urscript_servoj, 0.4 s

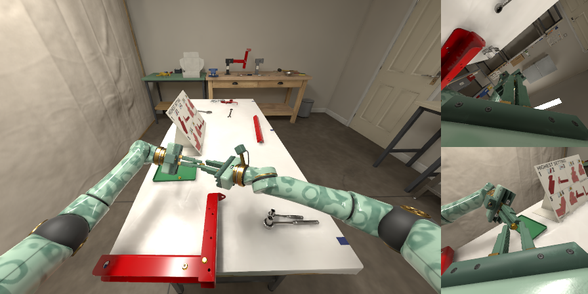R joints 69 31 -77 101 35 -15 -144, 571 51 175, 50 85 -18, 86 -51 1, 21. L joints 60 23 -35 60 148 -98 -100, 588 82 168, -9 -98 -18, 63 -20 75, 5. Torso joints 280. Base. Head 0 35. Camera 178 0 533, 82 0 -57, 0 -100 0
servoj([1.2069, 0.5447, -1.3483, 1.7584, 0.6106, -0.2633, -2.5091]) # right
rq_move(205) # right
servoj([1.0540, 0.3933, -0.6121, 1.0501, 2.5871, -1.7050, -1.7474]) # left
rq_move(244) # left
set_torso([0.280])
set_base([0.000, 0.000, 0.0000])
set_head([0.0010, 0.6118])

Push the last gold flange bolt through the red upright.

servoj([1.2077, 0.5356, -1.3498, 1.7484, 0.6082, -0.2618, -2.5091]) # right
rq_move(255) # left
